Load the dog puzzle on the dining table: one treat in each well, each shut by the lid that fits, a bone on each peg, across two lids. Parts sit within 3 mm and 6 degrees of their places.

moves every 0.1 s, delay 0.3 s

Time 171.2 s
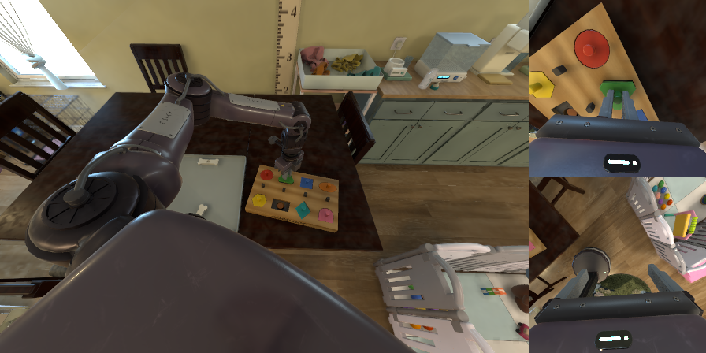C555 R635595255500600500583500444110e603503189 L519655360500600500574500567015e453557343 E535555

L499504499
L499502499
hold
hold
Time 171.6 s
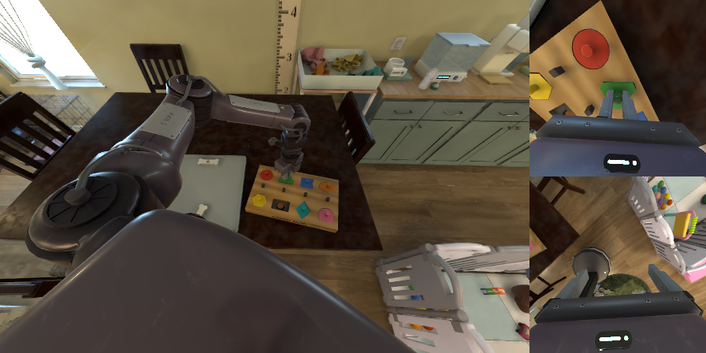C555 R635595255500600500583500444110e603503189 L519657360500600500574500567015e453558343 E535555

L498500499500500500520
hold
hold
hold
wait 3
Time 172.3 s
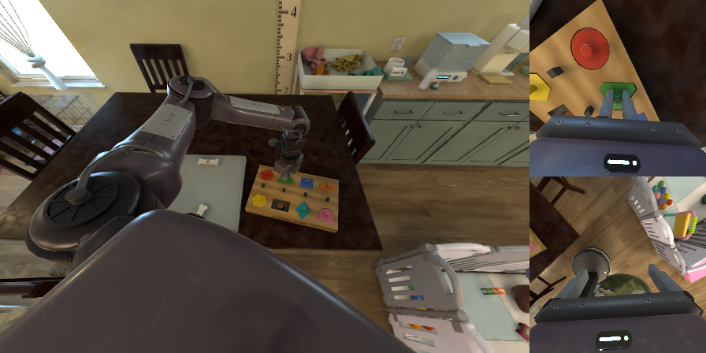C555 R635595255500600500583500444110e603503189 L519657360500600500574500567015e453558343 E535555

L499499500
L499497500
L497487499
L491477497
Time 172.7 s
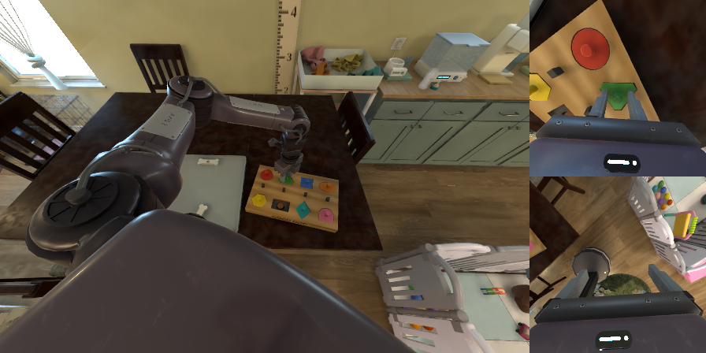C555 R635595255500600500583500444110e603503189 L519657360500600500574500567035e453558343 E535555

L476477492
L460484488
L450492486
L448497485
